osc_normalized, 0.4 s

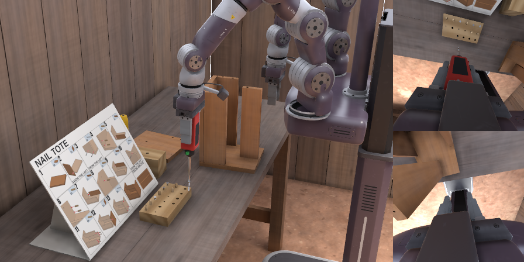R 207 -38 976, 1 0 -100, 1 -100 0, 39. L 338 417 1017, 3 1 -100, 0 -100 -1, 46. Base. Camera -166 1683 1663, 32 -85 -42, -93 -36 0

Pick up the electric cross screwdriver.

[0.025, -0.002, -0.005, 0.001, 0.006, 0.000, 0.17, 0.025, -0.002, -0.007, 0.000, 0.006, 0.000, 0.23, 0.017, -0.003, -0.001]
